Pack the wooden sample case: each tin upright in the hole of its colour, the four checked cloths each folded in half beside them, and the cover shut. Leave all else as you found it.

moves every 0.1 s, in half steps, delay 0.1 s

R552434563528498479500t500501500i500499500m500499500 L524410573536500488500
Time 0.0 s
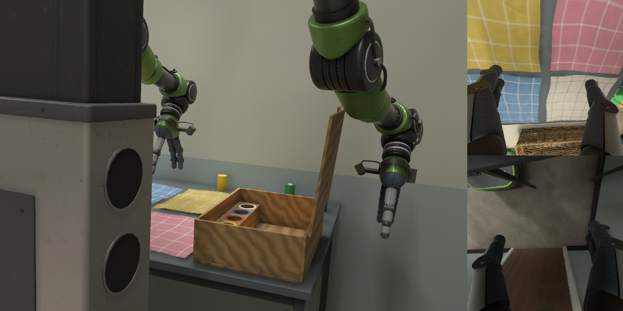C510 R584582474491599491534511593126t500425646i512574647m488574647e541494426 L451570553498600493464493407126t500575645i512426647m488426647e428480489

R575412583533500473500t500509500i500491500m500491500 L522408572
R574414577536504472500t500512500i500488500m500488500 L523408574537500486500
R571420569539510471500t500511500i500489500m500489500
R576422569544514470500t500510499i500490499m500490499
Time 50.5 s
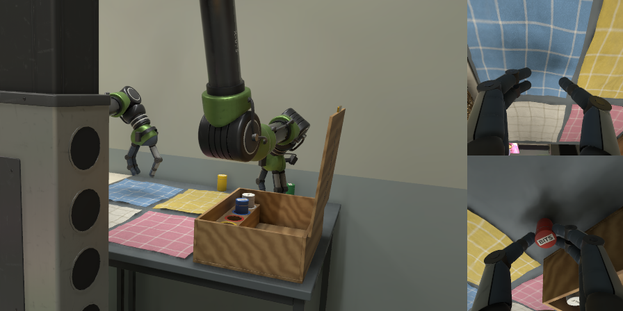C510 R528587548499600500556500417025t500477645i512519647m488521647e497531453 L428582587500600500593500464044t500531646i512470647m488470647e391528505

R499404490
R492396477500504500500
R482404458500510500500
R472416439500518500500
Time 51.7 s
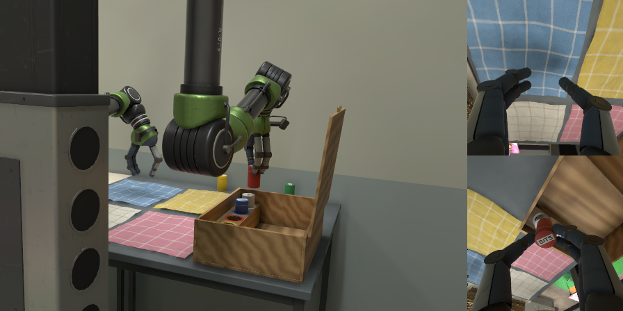C510 R512560518500600500531500405025t500477645i512519647m488521647e481533421 L428582587500600500593500464044t500531646i512470647m488470647e391528505

R453514399499522502500
R457528405499520502500
R467540424500516500500
R481552453500510500500
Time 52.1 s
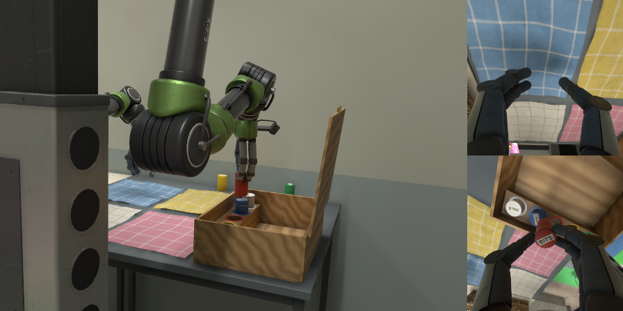C510 R504563502500600500519500402025t500477645i512519647m488521647e473528402 L428582587500600500593500464044t500531646i512470647m488470647e391528505

R495546476
R500532491
hold
hold
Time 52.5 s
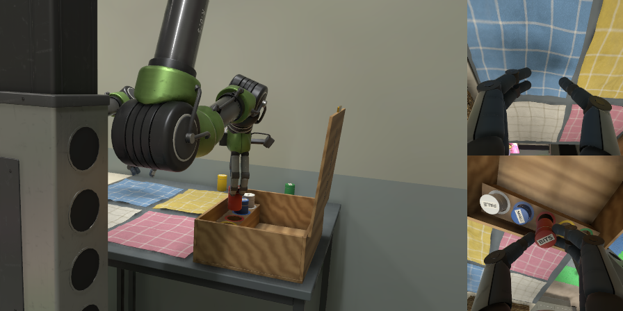C510 R502569498500600500516500401025t500477645i512519647m488521647e471526398 L428582587500600500593500464044t500531646i512470647m488470647e391528506

hold
hold
hold
hold
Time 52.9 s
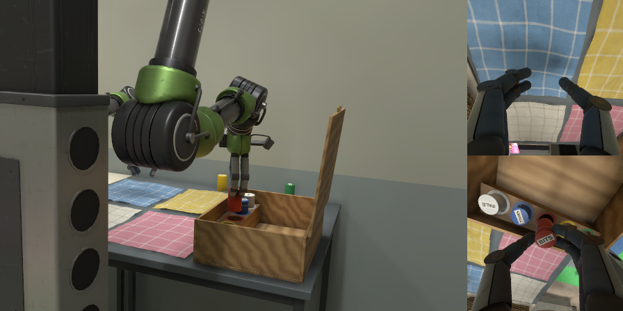C510 R502569498500600500516500401025t500477645i512519647m488521647e471526398 L428582587500600500593500464044t500531646i512470647m488470647e391528506

R503504495
hold
hold
R503508495
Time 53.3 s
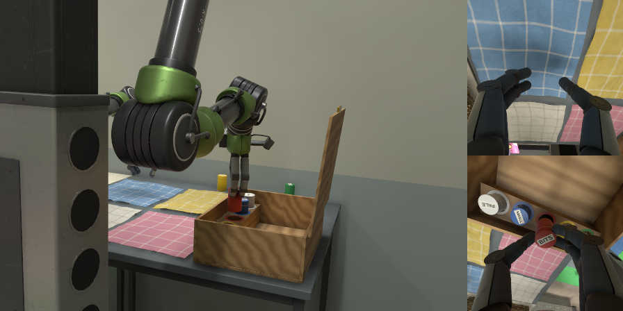C510 R502569498500600500516500401025t500477645i512519647m488521647e471526398 L428582587500600500593500464044t500531646i512470647m488470647e391528506

R504512493
R506518494i500491497
R506522494
R504522493
